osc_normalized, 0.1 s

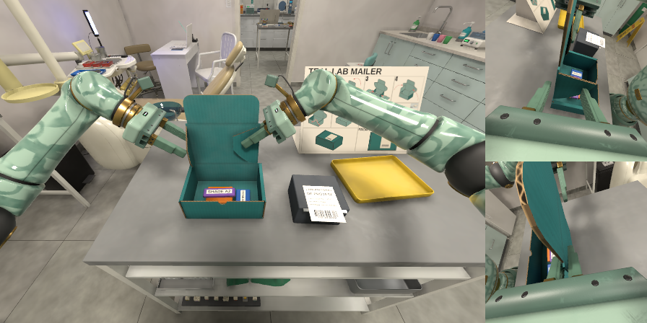R 567 -10 1010, -5 79 -62, 100 2 -5, 8. L 549 150 1012, -1 -79 -61, -100 -3 5, 57. Base. Head 0 43. Camera 185 0 1293, 73 0 -68, 0 -100 0

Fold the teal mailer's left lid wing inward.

[0.000, 0.000, 0.000, 0.000, 0.000, 0.000, 1.00, 0.027, -0.061, -0.002, 0.000, 0.000, 0.000, 0.38, 0.000, 0.000, 0.000, 0.000, 0.000]
